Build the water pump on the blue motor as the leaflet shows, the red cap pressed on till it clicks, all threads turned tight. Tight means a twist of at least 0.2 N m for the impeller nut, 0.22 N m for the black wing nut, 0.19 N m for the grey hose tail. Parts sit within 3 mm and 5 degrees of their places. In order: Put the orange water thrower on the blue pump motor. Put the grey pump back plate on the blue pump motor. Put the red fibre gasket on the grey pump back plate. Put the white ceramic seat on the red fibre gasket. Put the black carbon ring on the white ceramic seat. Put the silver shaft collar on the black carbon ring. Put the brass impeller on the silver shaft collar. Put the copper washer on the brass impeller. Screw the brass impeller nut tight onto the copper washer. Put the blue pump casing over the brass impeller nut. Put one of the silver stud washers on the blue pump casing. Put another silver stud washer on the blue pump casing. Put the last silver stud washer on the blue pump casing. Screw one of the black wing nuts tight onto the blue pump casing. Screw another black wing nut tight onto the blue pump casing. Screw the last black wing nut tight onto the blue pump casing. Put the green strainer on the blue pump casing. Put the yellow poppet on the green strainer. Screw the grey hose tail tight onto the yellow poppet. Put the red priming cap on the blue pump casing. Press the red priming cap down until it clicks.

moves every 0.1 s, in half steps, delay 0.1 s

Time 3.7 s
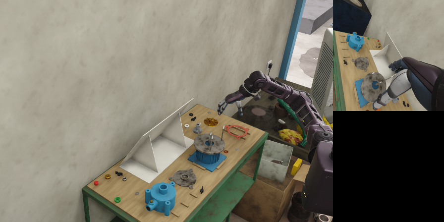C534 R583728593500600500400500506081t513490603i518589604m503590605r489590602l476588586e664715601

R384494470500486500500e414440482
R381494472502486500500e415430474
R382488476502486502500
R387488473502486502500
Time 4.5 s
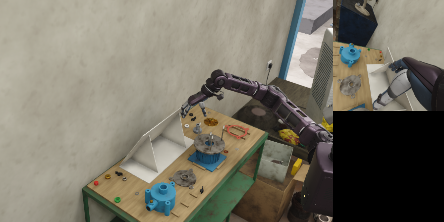C534 R540726583501600500401501488081t513490603i518589604m503590605r489590602l476588586e625704589

R481498492
R496498497
hold
hold
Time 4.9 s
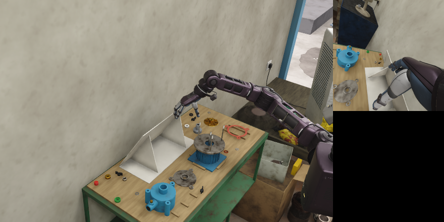C534 R534726581501600500401500486081t513490603i518589604m503590605r489590602l476588586e619703585

hold
hold
R503498494
R503496494
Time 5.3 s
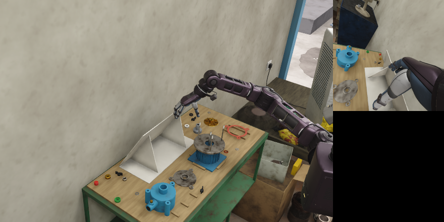C534 R534726581500600500401500486081t513490603i518589604m503590605r489590602l476588586e619703585

hold
hold
hold
B502498499
B509491497
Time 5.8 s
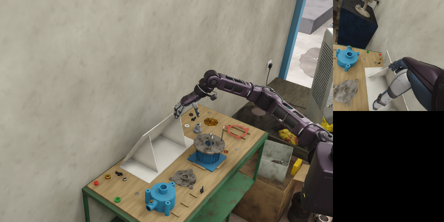C534 R534726581500600500401500486081t513490603i518589604m503590605r489590602l476588586e619703585

B519482494
B529472492
B537464489
B543458487
